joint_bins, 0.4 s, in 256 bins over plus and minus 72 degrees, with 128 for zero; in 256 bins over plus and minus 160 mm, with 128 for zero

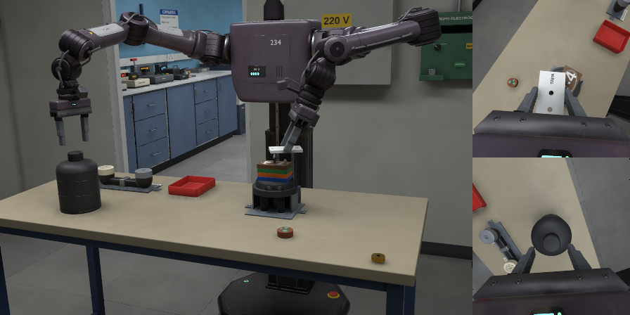R joints 113 42 -134 54 -77 30 -151, 584 -456 215, 1 0 -100, 94 -34 0, 65. L joints 115 65 -119 123 -53 9 -96, 451 164 200, 19 -40 -90, -91 -42 0, 53. Torso joints 734. Base. Camera 1794 584 501, -90 -38 -23, -38 92 -3

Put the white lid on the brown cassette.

128 128 128 128 128 128 128 152 125 117 129 125 129 140 103 101 128 128 128 128
